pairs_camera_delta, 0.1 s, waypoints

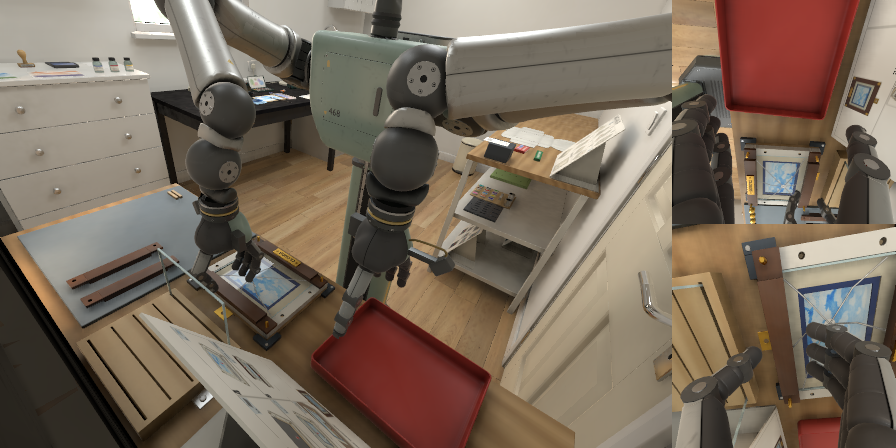R -206 101 580, -11 82 57, 65 -37 66, 45, tips 0 -32 145, 23 31 146, 0 31 146, -23 31 146. L 52 115 480, -11 82 56, -60 39 -70, 126, tips 0 76 145, 23 -74 146, 0 -74 147, -23 -70 150. Base. Camera 498, 11 -82 -56

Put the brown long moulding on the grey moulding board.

R: position x=+8 y=+15 z=-2 rotation rx=+0.4 ry=-3.1 rz=-2.1 grip=+1 thumb thumb_x=+0 thumb_y=-1 thumb_z=+0 index index_x=+0 index_y=+1 index_z=+0 middle middle_x=+0 middle_y=+0 middle_z=+0 ring ring_x=+0 ring_y=+0 ring_z=+0 | L: position x=+0 y=+0 z=+0 thumb thumb_x=+0 thumb_y=+0 thumb_z=+0 index index_x=+0 index_y=+0 index_z=+0 middle middle_x=+0 middle_y=+0 middle_z=+0 ring ring_x=+0 ring_y=-5 ring_z=-3 | base forward=+0 left=+0 turn_left=+0.0
